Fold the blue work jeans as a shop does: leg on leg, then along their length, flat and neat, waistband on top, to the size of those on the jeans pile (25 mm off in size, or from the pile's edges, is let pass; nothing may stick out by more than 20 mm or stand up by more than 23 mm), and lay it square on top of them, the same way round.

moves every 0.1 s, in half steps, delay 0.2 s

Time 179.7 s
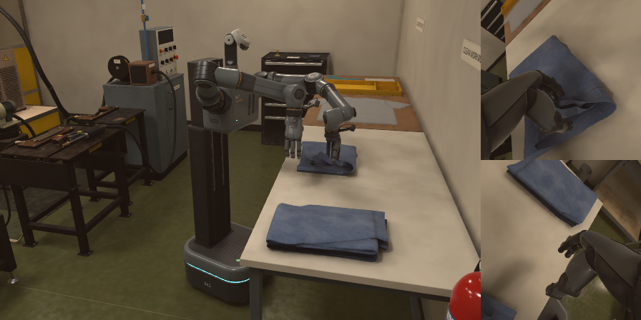C522 R553646642510591541478542412072t517502623i528591625m506591625r483591621e465569641 L604677686494598479473478406055t517489624i527417625m506417625r484417621e590604756

L498498502496500502500t500506500i501493500m500494500r499494500
L498498500494500502500t500502500i500498500m500498500r500498500
L500498500494500502500t500507500i501493500m500493500r499493500
L500498500496500502500t500511500i501490500m500489500r499489500
Lt500513500i501488500m500487500r499489500
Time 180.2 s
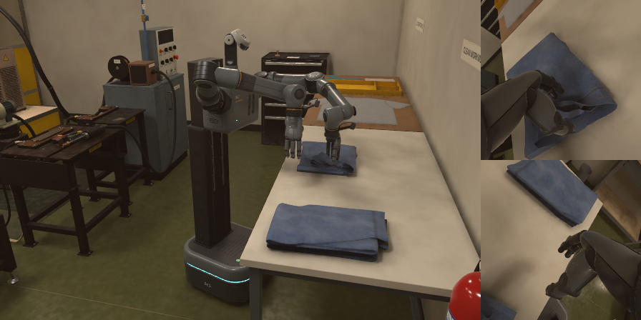C522 R553646642510591541478542412072t517502623i528591625m506591625r483591621e465569641 L603676686493596474473473407068t517495624i527411625m506411625r484411621e591603759

Lr499492500
Lm500496499
Lr500498500
hold
hold
hold
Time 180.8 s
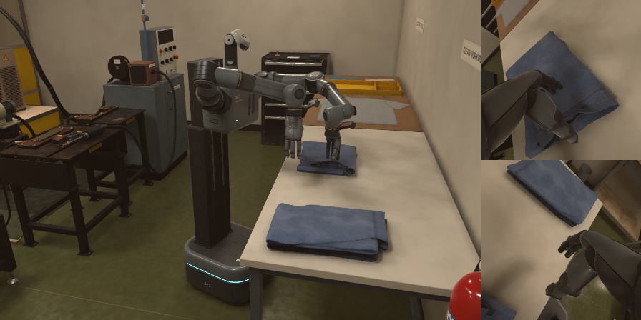C522 R553646642510591541478542412072t517502623i528591625m506591625r483591621e465569641 L603676686492596473474472408093t516508623i529399625m506398624r483398621e591603760

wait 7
L498502496
L497502490498500500500
L495502486
L495502484498500500500
L493504482
L491504479498500500500
L491502477
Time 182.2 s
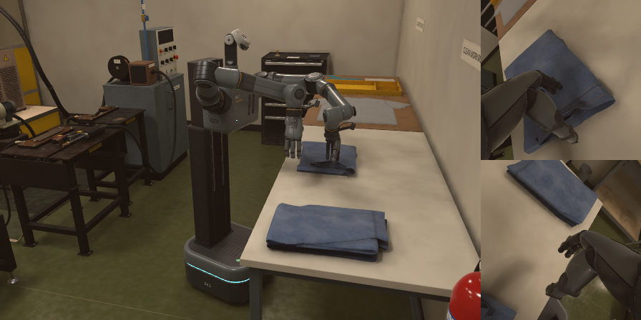C522 R553646642510591541478542412072t517502623i528591625m506591625r483591621e465569641 L602676683492596472474471408093t516508623i529399625m506398624r483398621e590604756

L493502478496500502500
L493502478
L493502478
L493500478498500500500
L491500477498502500500
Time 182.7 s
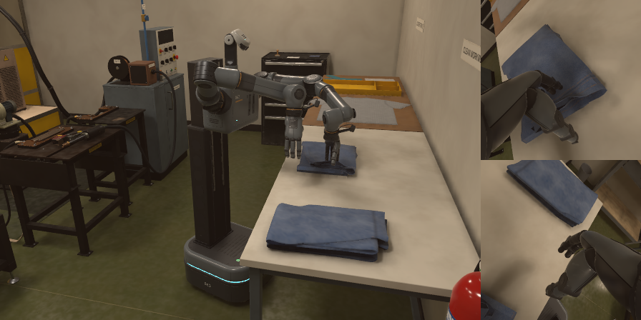C522 R553646642510591541478542412072t517502623i528591625m506591625r483591621e465569641 L600677677491595470474469409093t516508623i529399625m506398624r483398621e587606751

L491500475498502500500
L492500473498502500500
L494500474
L494500474498502500500m500501501
L491502475
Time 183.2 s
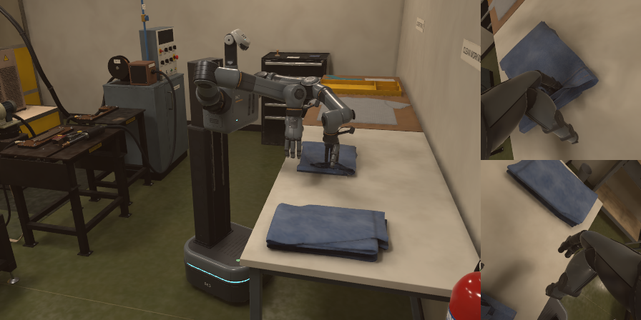C522 R553646642510591541478542412072t517502623i528591625m506591625r483591621e465569641 L598677670491595469473468409093t516508623i529399625m506397624r482398621e582607745

L491502475496502500500m500502501
L493500476
L493500478m500503500
L495502482498502502500
L497500486
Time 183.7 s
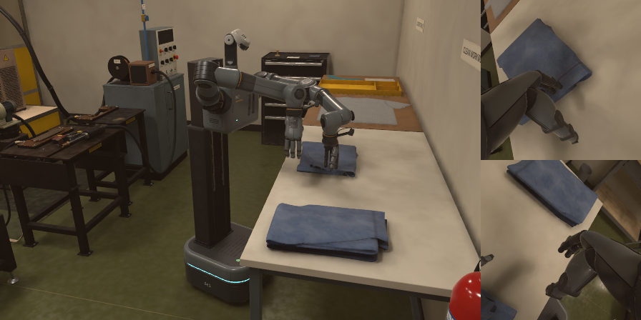C522 R553646642510591541478542412072t517502623i528591625m506591625r483591621e465569641 L596677663490594468471467410093t516508623i529398625m506398625r482398621e577609740

L498500492498500500500
Lm500499500
hold
hold
hold
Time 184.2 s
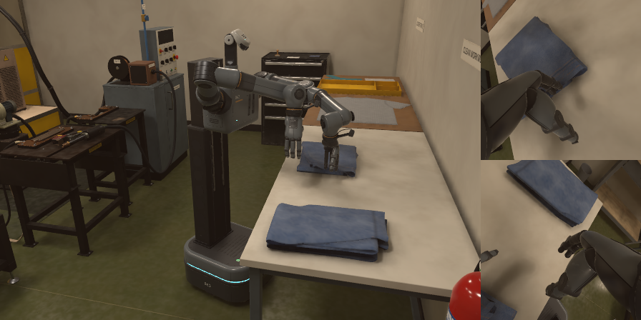C522 R553646642510591541478542412072t517502623i528591625m506591625r483591621e465569641 L595678661489594467471465411093t516508623i529399625m506399625r482398621e575609738

hold
hold
L502500500
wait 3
L500490500498500500500i500501500m500501500r500501500
L500478502t500499501r500502500
L500468504498500502500t500495501i500501500r501506500
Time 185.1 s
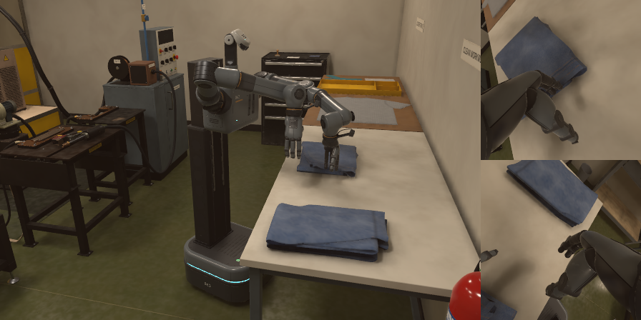C522 R553646642510591541478542412072t517502623i528591625m506591625r483591621e465569641 L596677661489594467471465411093t516508623i529399625m506399625r482398621e576609738

R502500500 L500466506496500502500t500498500i500501500m500502500r500502500
L500468508t500496501m500501500r500504500
R502500500 L502468508498500502500t500502500i500501500m500501500r500499500
R502500500 L503470514496500502500i500499500r500501500
R504502500 L505474524496500502500t500498500i500503500m500502500r500503500
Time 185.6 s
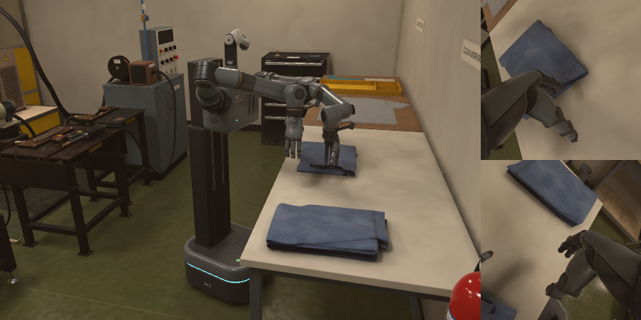C522 R554646642510591541478542412072t517502623i528591625m506591625r483591621e466569641 L596669662489593464471463412087t517504624i528401625m506400625r483403621e579604742

L508476541t500498500i500501500m500499500r500501500
R504500502 L511474553498498502500t500497501i500501500m500501500
R504500502 L514474565496498502500t500501500i500500499m500502500
R504500500 L516474575496498502500t501500500i500500499m500501500r500501500
R504500500 L517476583496500502500t500495501i500502501
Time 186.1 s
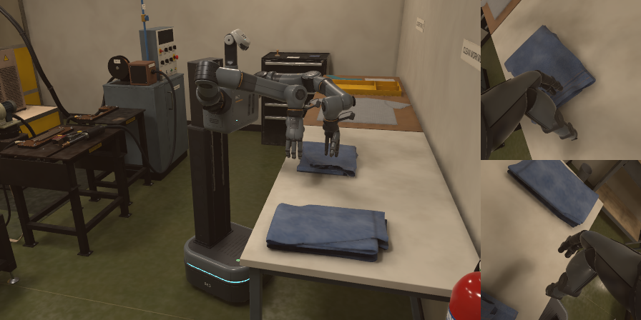C522 R555646642510591541478542412072t517502623i528591625m506591625r483591621e467569641 L598662672488591461473459413085t517504624i528402625m506401625r483404621e589599757

R506500502 L519478587498500502500t500499499i500504500m500504500r500502500
R508502502 L519480591498498504500t500499499
R510504505502502498500t500501500i500499500r500499500 L519482593498498504500m500504500r500502500
R514506507 L521484593498500502500t500498500i500501500m500502500
R517508511502500500500m500499500r500499500 L519488591498500502500t500497501i500503501r500502500
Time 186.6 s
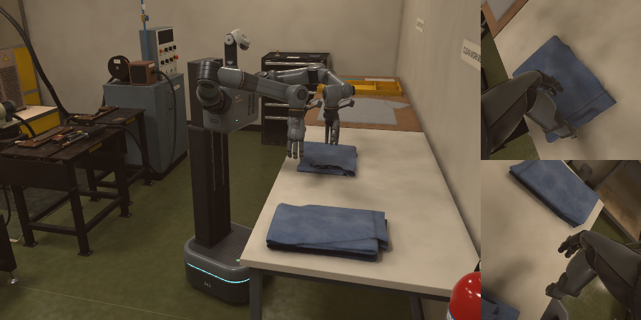C522 R556647642510591541478542412072t517502623i528591625m506591625r483591621e469569641 L603655695488589457474455414078t517501624i528407625m506406625r483406621e597594783

R521512515502500500500i500499500 L517492587498498502500t500499500i500502500m500502500
R525514517502502498500t500501500r500499500 L517496581498498502500m500501500r500502500
R527514520502502498500i500499500m500499500 L516500577t500497500i500502500m500501500
R529516522t500502500i500499500r500499500 L514502573500500502500t500498500i500501500m500502500r500502500e482490571
R531518522504500500500m500499500r500499500 L512506575t500499500m500500499e478490571
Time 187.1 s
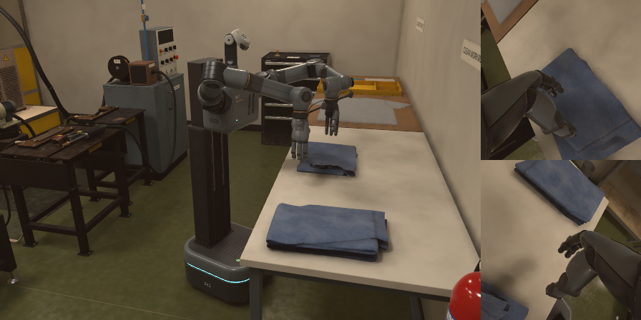C522 R562650646512590543477544413070t517503623i527590625m506590625r484590621e476570642 L607653719488588454476452416074t517500624i528409625m506408625r483409621e595593807

R533518524i500499500m500499500r500499500 L513510579500500502500t500498500i500502500m500501500e474496573
R535518526502502498500m500499500r500499500 L513512579t500501499i500501500m500502500r500501500e470498570
R534520528502502498500t500501500i500499500m500499500r500499500 L513514579t500498499r500502500e466498568
R535518526i500499500m500499500r500499500 L514514577498500500500t500499500i500502500e460494566
R535518526502500498500t500502500r500499500 L512516577t500493501i500505500m500503500
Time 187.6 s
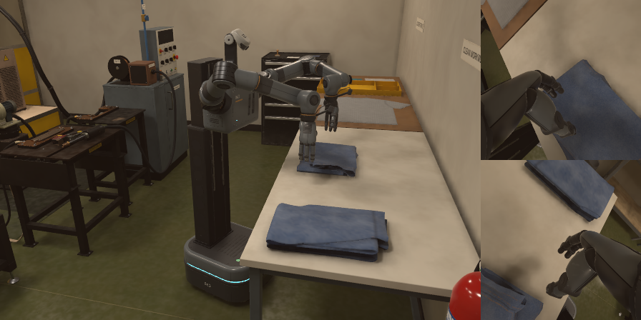C522 R571655653512589545477546415068t517505623i527589625m506589625r484589621e486571644 L611655740487587453476451416070t517497624i527412625m506410625r484410621e587591826

R533518526i500499500m500499500r500499500 L512516573t500497500i500501500m500501500
R531518524502502498500r500499500e535506514 L510518567500500502500t500494500i500501500m500501500r500501500
R529516522i500499500m500499500r500499500 L509516561t500502500i500499500m500501500
R527514520502500500500i500499500m500498500r500499500 L509516555t499501500m500501500r500502500
R523514517504500500500i500499500m500499500r500499500 L507514547500500500500m500501500
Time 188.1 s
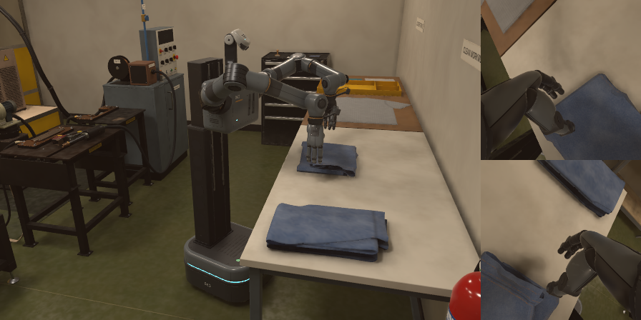C522 R580660660513588546476548416065t517506623i527587625m506588625r484588621e496574647 L614660759486587452476450417061t517491624i527414625m506412625r484412621e576590841

R517512515 L506514536498500500500
R512506509502502498500 L503508522
hold
hold
hold
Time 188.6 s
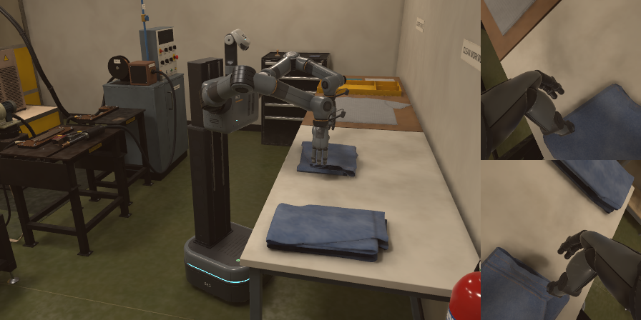C522 R585663664514587548476550417064t517506623i527587625m506587625r484587621e500576648 L616663769486586451476449417062t517493624i527414625m506413625r484414621e571589845

hold
hold
R503508510 L498508492t500501500i500499500r500499500
R509516521t499499500i500501500m500501500r500501500 L497518484498500500500t500502500m500499500
R512524527502500500500 L499524480i500499500
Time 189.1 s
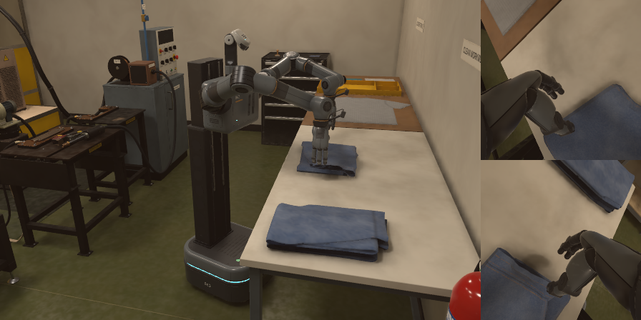C522 R585663664514586548476550417064t517506623i527587625m506587625r484587621e501576648 L615663769486586451476449417062t517493624i527414625m506413625r484414621e572589845

R514526531504500498500i500502500m500502500r500502500 L499528478498500502500i500498500m500498500r500498500
R512526531 L497528478
R510526531t500498500m500502500r500502500 L495528480498500500500t500502500i500498500m500498500r500498500
R508526527502500500500i500501500e521508511 L497526484496500500500m500499500
R507526520 L497526486
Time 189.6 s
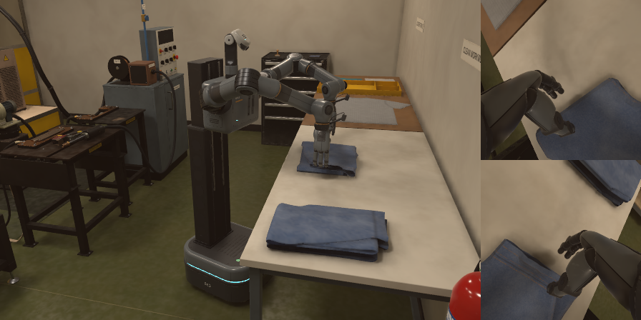C522 R589669671514586550476552418066t517506623i527588625m506588625r484588621e506580651 L615670763485585450477448418066t516494624i527412625m506411625r484411621e577591841

R505524514502500498500 L499522490
R503522510 L498522492
R501520510 L498520494
R502520508 L496520494
R504518508 L498520496
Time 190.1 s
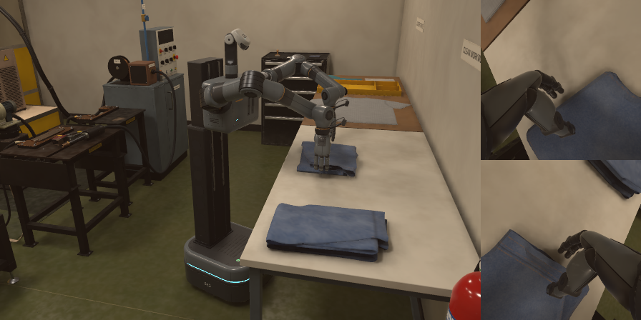C522 R590676676515585551476553419068t517504623i527589625m506589625r484589621e510582652 L614677760485585449477447419068t516496624i527411625m506411625r484411621e579593839

R504516506 L500518496
R500514504 L498514498
R498512502 L498510498
hold
R500502500
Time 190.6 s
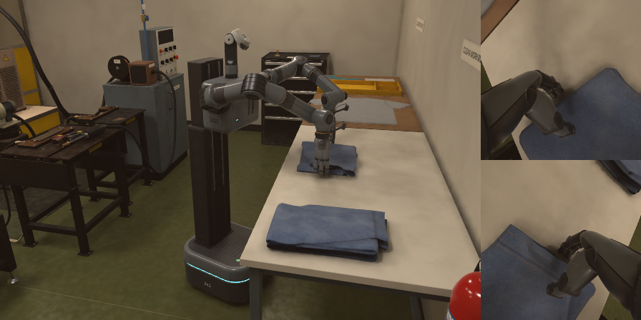C522 R591680678515585551476553419068t517504623i527589625m506589625r484589621e512585653 L614681759485585449477447419068t516496624i527411625m506411625r484411621e581595837

hold
hold
R500502500 L500502500
R500504500 L500504500
L500504500
L500502500
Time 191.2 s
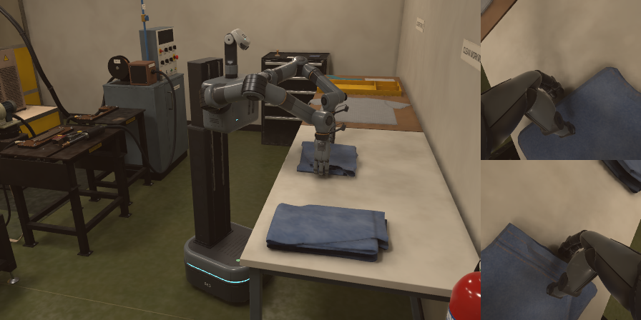C522 R591682678515585551476553419068t517504623i527589625m506589625r484589621e512585653 L614682759485585449477447419068t516496624i527411625m506411625r484411621e581595837

hold
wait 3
L500502500
hold
L500502500
hold
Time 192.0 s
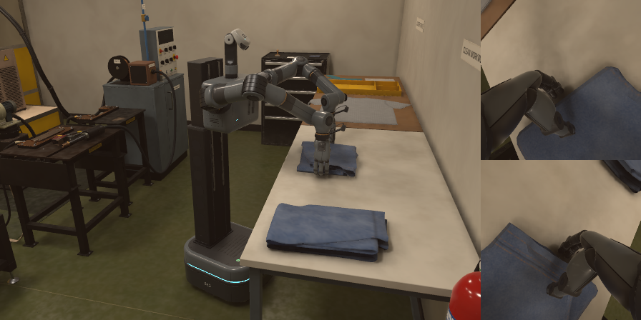C522 R591682678515585551476553419068t517504623i527589625m506589625r484589621e512585653 L614683759485585449477447419068t516496624i527411625m506411625r484411621e581595837

hold
hold
L500502500
hold
L498502500
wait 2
L500502500
R500502500
R500504500
R500506500
hold
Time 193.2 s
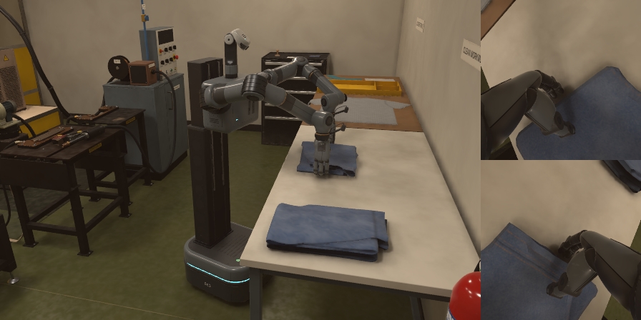C522 R591682678515585551476553419068t517504623i527589625m506589625r484589621e512585653 L614683759486585449477447419068t516496624i527412625m506411625r484411621e582595837

Li500498500
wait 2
R500502504 L498502498i500498499
R502502506 L498502496
R504502508 L498502494
R503500510 L498502492i500498500
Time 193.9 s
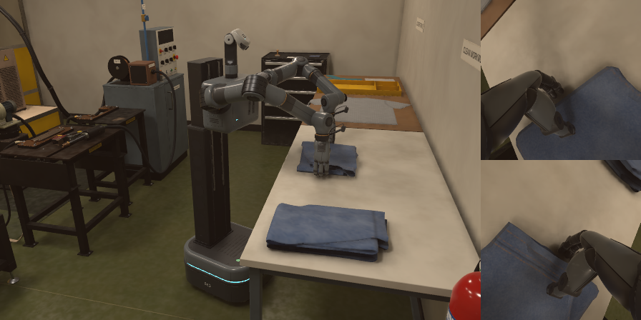C522 R591683678515585551476553419068t517504623i527589625m506589625r484589621e513586653 L614683759486585449477447419068t516496624i527411624m506411625r484411621e582595837

R503500510 L497502490
R503502510 L497502488
R503502510 L497502488
R503500512 L497502490i500500501
R503500514 L497502490
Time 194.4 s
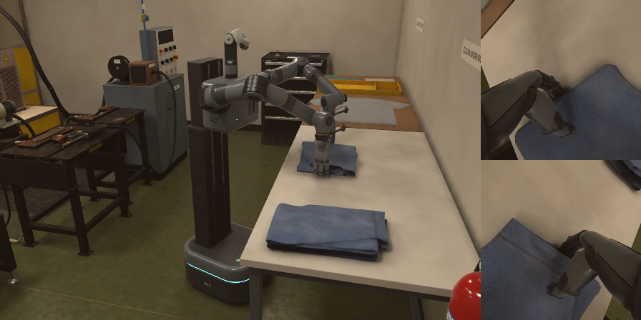C522 R592683681515585551476553418068t517504623i527589625m506589625r484589621e514586654 L613683757486585449477447418069t516496624i528410624m506411625r484411621e583596835

R503500512 L497502488
R503502512e507496510 L497502488
R505502512 L497502490
R503500512 L496504492
R503500510 L496504492i500501500
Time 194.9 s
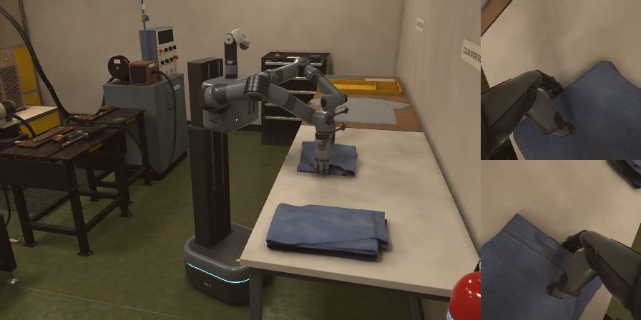C522 R592683684515585551477553418069t517504623i527589625m506590625r484590621e515586656 L613683754486585449477447418069t516496624i527410625m506411625r484411621e584597834

R504502508 L496502492
R504502508m500499500 L496502492
Rr500499500
hold
Ri500499501
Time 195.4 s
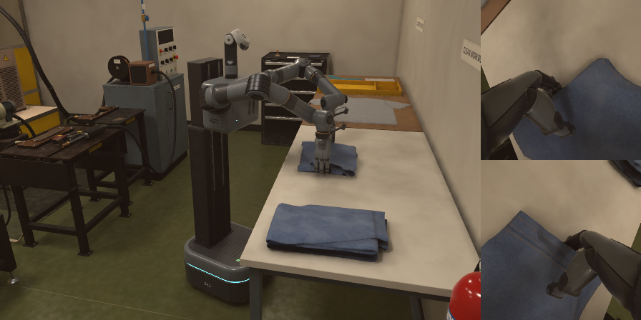C522 R593683686515585551476553418069t516504623i527590624m506590625r484590621e516586657 L612683752486585449477447418069t516496624i527411625m506411625r484411621e585597833

hold
Rt500502501 Lt500501500i500500499r500501500
Rt500504501i500500499r500495500 L500504500i500499500r500503500
R500504500498500502500t501509501i500498500m500498500 L500504500502500500500t501496500i500502500m500502500r501506500
R500506498t501512500i500495500m500497500 L502504502504500500500t501491500i500505501m500503500
R500506498496500502500t501515499i499492501m500495500 L502506502504500498500t501485500i499507501m500505500
